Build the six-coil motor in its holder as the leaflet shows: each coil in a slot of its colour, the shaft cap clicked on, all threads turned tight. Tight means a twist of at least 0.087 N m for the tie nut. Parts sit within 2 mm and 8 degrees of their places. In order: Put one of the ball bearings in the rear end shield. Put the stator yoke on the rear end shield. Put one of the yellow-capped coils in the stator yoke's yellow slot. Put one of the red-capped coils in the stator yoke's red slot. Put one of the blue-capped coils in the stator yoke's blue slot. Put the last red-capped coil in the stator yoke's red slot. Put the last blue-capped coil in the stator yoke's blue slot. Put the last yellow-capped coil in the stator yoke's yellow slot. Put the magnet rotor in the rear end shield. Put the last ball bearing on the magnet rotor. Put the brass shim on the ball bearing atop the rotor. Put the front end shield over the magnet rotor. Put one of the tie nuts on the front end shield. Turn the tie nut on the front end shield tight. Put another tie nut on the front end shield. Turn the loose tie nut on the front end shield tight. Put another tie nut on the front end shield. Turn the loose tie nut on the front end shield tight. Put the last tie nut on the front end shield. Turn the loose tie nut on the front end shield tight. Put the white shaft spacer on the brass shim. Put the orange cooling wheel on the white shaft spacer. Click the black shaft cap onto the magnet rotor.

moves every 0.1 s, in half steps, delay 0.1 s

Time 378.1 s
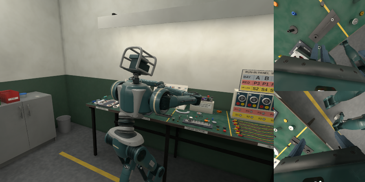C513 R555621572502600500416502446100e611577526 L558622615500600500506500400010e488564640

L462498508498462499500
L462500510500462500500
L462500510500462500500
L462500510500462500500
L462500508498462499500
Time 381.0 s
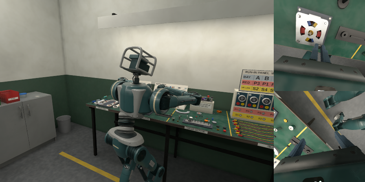C513 R555621572502600500416502446100e611577526 L528631622500600500589500454010e458567646

L500504500
L500510500
L500512500
L500510500
L501506498
hold
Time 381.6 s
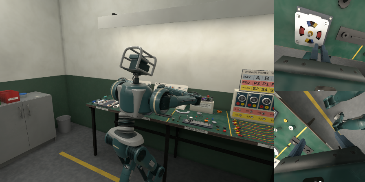C513 R555621572502600500416502446100e611577526 L528632622500600500589500454010e458568646

hold
L501504498500544500500
L501504498502586501500e500500500
L501504498502606501500
L501504498504608501500
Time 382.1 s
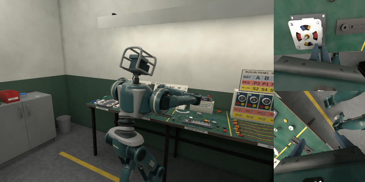C513 R555621572502600500416502446100e611577526 L528632622500600500565500424010e458568646

L501504498504610501500e500498500
L501504498504610501500
L501504498501610502500
L501504498501608502500
L500504500504608501500
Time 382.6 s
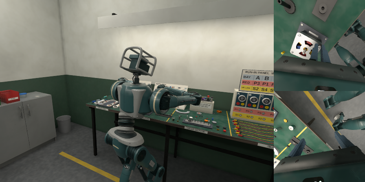C513 R555621572502600500416502446100e611577526 L528632622500600500473500404010e458567646

L500504500504610501500e500494500
L500504500504610501500
L500504500501608502500
L500504500501608502500
L500502500504608501500
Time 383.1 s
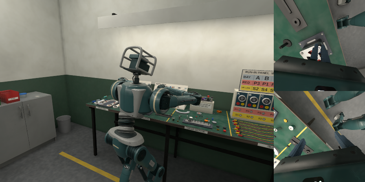C513 R555621572502600500416502446100e611577526 L528632622500600500405500469010e458567646

L500502500504610501500
L500502500504610501500
L500502500503608503500e504496499
L500502500503608503500
L500502500503608503500
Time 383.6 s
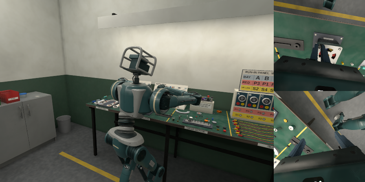C513 R555621572502600500416502446100e611577526 L528633622500600500422500562010e458568646

L500502500502608501500
L502502501504608501500e504496499
L502502501504602501500
L502496501502564501500
L500492500500524500500
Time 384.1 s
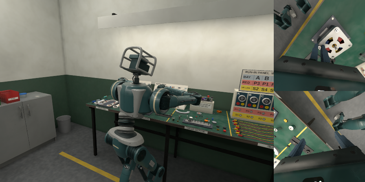C513 R555621572502600500416502446100e611577526 L528633622500600500503500600010e458567646

hold
L502490501
hold
hold
hold
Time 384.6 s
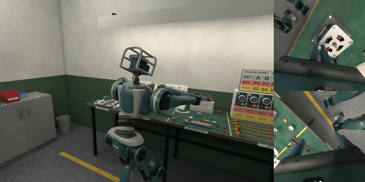C513 R555621572502600500416502446100e611577526 L528632622500600499507501600010e458567646

L501492498502500501510
L501492498502500501507
hold
L498504501500500500500
L498504501500490500500
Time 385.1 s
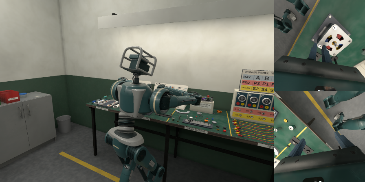C513 R555621572502600500416502446100e611577526 L529631622500600500507500600017e458567646

L498502499498452499500
L500500500498414499500
L500500500496396499500e500498500
L500500500496392499500
L500500500498392499500
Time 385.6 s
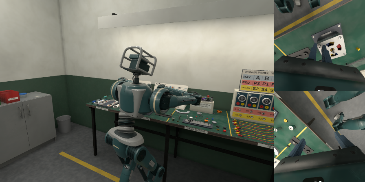C513 R555621572502600500416502446100e611577526 L528631622500600500449500586017e458567646

L500502500498392499500e500496500
L500500500497392497500
L500500500497392497500
L500498500496392499500
L500500500498392499500
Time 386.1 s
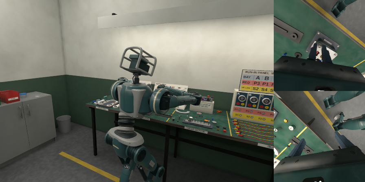C513 R555621572502600500416502446100e611577526 L528632622500600500400500504017e458567646

L500500500498392499500e500492500
L500500500496394499500
L500500500497392497500
L500500500499392498500
L500500500498392499500
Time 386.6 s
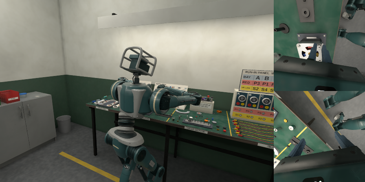C513 R555621572502600500416502446100e611577526 L528632622500600500441500419017e458566646

L500500500496392499500e500498500
L500500500496392499500
L500500500498392499500
L500500500498392499500e500494500
L500500500499392498500
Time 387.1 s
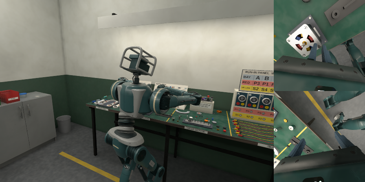C513 R555621572502600500416502446100e611577526 L528632622500600500535500406017e458567646

L500500500499392498500
L500500500496392499500
L500500500496394499500
L500502500498402499500e498496501
L500506500498440499500
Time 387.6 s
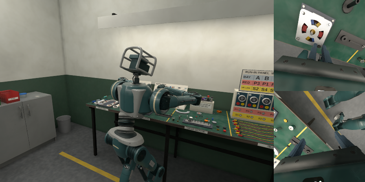C513 R555621572502600500416502446100e611577526 L528632622500600500597500476017e458567646

L501510498
hold
hold
L500500500500500500483
hold
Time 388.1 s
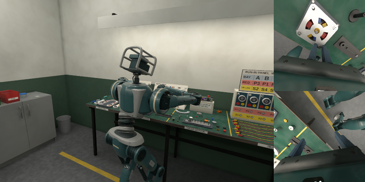C513 R555621572502600500416502446100e611577526 L528633622500600500600500493015e458567646

hold
hold
hold
L500500500502528501500
L500500500502570501500
L500500500502598501500
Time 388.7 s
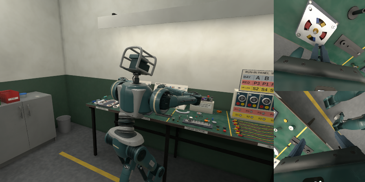C513 R555621572502600500416502446100e611577526 L528633622500600500598500479009e458567646

L500500500504606501500e500498500
L500500500504608501500
L502500501504608501500
L502500501502606501500
L502500501504608501500e500496500
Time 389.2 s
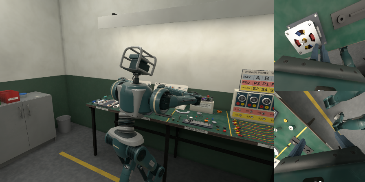C513 R555621572502600500416502446100e611577526 L528633622500600500547500412009e458567646

L502500499504610501500
L502500499504608501500
L502500499502608501500
L502500499502608501500e500496500
L501500498502610501500
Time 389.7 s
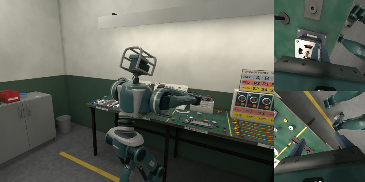C513 R555621572502600500416502446100e611577526 L528633622500600500453500412009e458567646

L501500498504610501500
L501500498504608501500
L501500496502608501500
L501500496502608501500e500496500
L501498496502608501500
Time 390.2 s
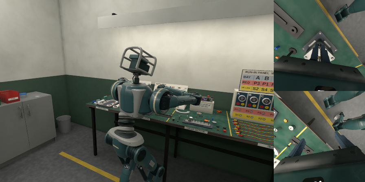C513 R555621572502600500416502446100e611577526 L528633622500600500400500490009e458567646

L499498498503608503500
L499498498503608503500
L499498498504608501500
L499498498502608501500e498496499
L499498498503608503500
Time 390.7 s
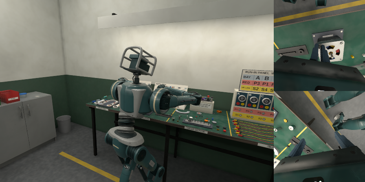C513 R555621572502600500416502446100e611577526 L529633622501600500444500583009e458567646

L499498498503608503500
L499498498503580503500
L498498499502538501500
hold
hold
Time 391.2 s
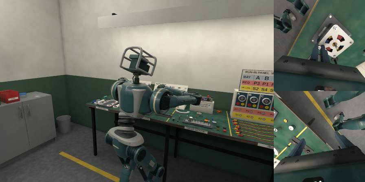C513 R555621572502600500416502446100e611577526 L529633622500600500507500600009e458567646

L498498499500500500510
L498498499500500500508
hold
hold
hold
L500500500500472500500
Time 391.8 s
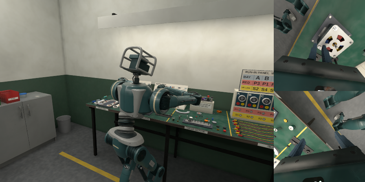C513 R555621572502600500416502446100e611577526 L528633622500600500508500600017e458567646

L500500500498428499500
L501500498496400499500e500496500
L500500500496390499500
L500500500498390499500
L500502500498390499500
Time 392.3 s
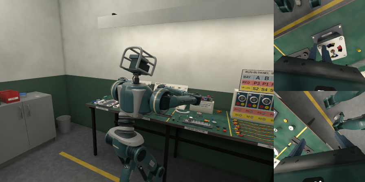C513 R555621572502600500416502446100e611577526 L528633622500600500447500585017e458567646

L500500500497390497500e498496499
L500500500497388497500
L500500500496390499500
L500500500496388499500
L500500500496388499500e500498500
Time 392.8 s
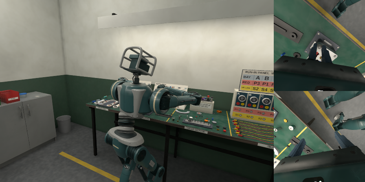C513 R555621572502600500416502446100e611577526 L528633622500600500400500501017e458567646

L500500500498390499500
L500500500498390499500
L500500500499390498500e502498499
L500500500497390497500
L500500500496390499500
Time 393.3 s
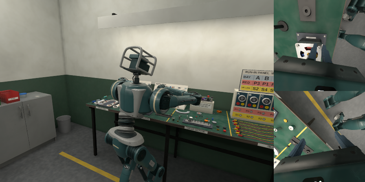C513 R555621572502600500416502446100e611577526 L528633622500600500446500416017e458567646

L500500500496388499500
L500500500498388499500e504494499
L500500500498390499500
L500500500497390497500
L500500500497390497500
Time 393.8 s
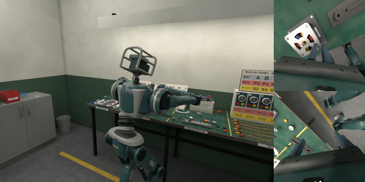C513 R555621572502600500416502446100e611577526 L528633622500600500533500406017e459566646

L500500500498390499500e504496499
L500500500498390499500
L500500500496390499500
L500500500496388499500
L500500500496388499500e500496500
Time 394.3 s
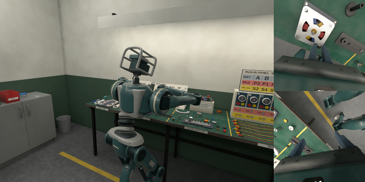C513 R555621572502600500416502446100e611577526 L528633622500600500597500477017e458567646

L500500500498418499500
L500500500500460500500
L500500500
hold
L500500500500502500483
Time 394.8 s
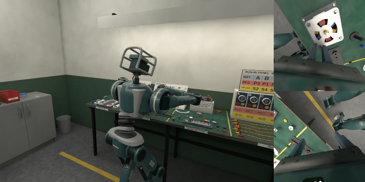C513 R555621572502600500416502446100e611577526 L528633622500600500590500544017e459566646

hold
L500500500
hold
hold
L500500500500528500500
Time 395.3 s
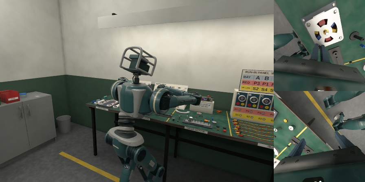C513 R555621572502600500416502446100e611577526 L528633622500600500590500543009e459566646

L500500500502570501500
L500500500502600501500
L500500500504610501500e500498500
L500500500504610501500
L500500500504610501500
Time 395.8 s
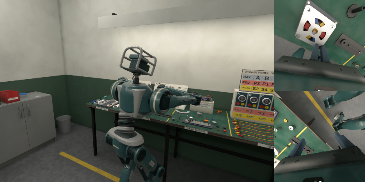C513 R555621572502600500416502446100e611577526 L528633622500600500596500472009e458567646

L500500500502610501500
L502500501502612501500e502496499
L502500501504612501500
L502500501504610501500
L502500501502610501500
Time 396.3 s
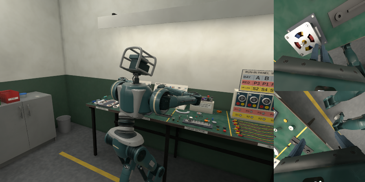C513 R555621572502600500416502446100e611577526 L528633622500600500527500404009e458566646

L502500499502610501500
L502500499504612501500e502498501
L502500499504612501500
L502498499504610501500
L501498498504610499500
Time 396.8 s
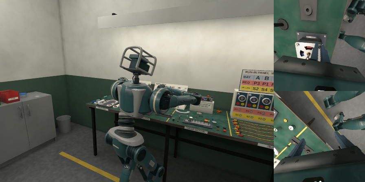C513 R555621572502600500416502446100e611577526 L528633622500600500433499425009e458567646

L501498498502610499500e501496498
L501498498502610501500
L501498498504610501500
L501498498504610501500
L501498498504610501500
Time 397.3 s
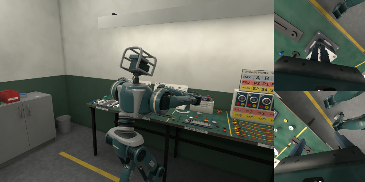C513 R555621572502600500416502446100e611577526 L528633622500600500400500506009e458567646

L501498498502610501500e500498500
L501498498501612502500
L499498498503610503500
L499498498504610501500
L499498498502610501500e498496499
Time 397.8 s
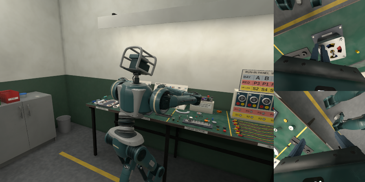C513 R555621572502600500416502446100e611577526 L528633622500600500452500588009e458567646

L499498498502584501500
L498498499502540501500
hold
hold
L498498499501500502510
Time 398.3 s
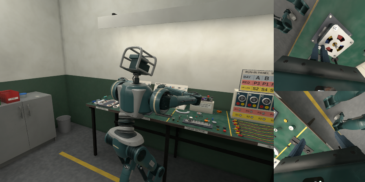C513 R555621572502600500416502446100e611577526 L528633622501600499508501600009e458567646

L498498499501500502508
L500500500
hold
L500500500500488500500
L500500500499450498500
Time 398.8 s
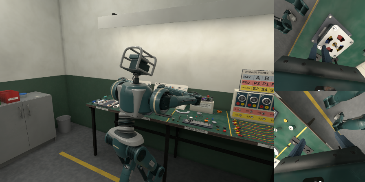C513 R555621572502600500416502446100e611577526 L528633622500600500507500600017e458567646

L500500500499412498500
L500500500496394499500e500498500
L500500500496390499500
L500500500496390499500
L500500500498390499500e500496500
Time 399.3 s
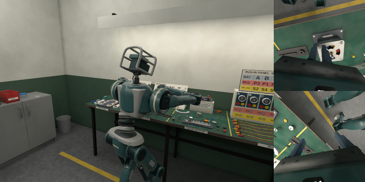C513 R555621572502600500416502446100e611577526 L528633622500600500431500573017e458567646

L500500500498388499500
L500500500496388499500
L500500500497390497500
L500500500499390498500e500496500
L500500500498390499500
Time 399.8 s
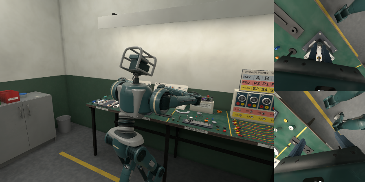C513 R555621572502600500416502446100e611577526 L528633622500600500400500491017e458567646

L500500500496388499500
L500500500496388499500
L500500500496388499500e500498500
L500500500499390498500
L500500500499390498500
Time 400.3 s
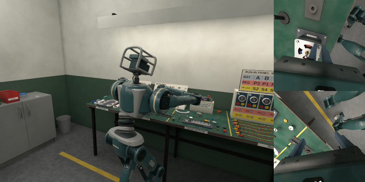C513 R555621572502600500416502446100e611577526 L528633622500600499464499407017e458567646

L500500500496390499500e502498499
L500500500496390499500
L500500500498388499500
L500498500498388499500
L500500500496388499500e500496500
